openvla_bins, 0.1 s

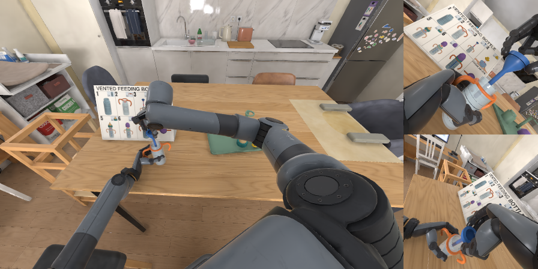R -211 -11 601, 0 73 68, -73 -47 50, 35, tips 17 19 123, 26 71 125, 6 71 125, -14 43 56. L -207 85 701, 85 -27 45, 51 61 -61, 47, tips 17 -13 124, 26 -76 125, 6 -77 125, -15 -78 121. Head -30 45. Camera 620, 0 -71 -70

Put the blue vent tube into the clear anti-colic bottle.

128 134 134 128 128 128 55 128 128 128 128 128 128 128 128 128 128 128 128 128 128 128 128 128 128 85 128 128 128 128 128 128 128 128 128 128 128 128 128 128
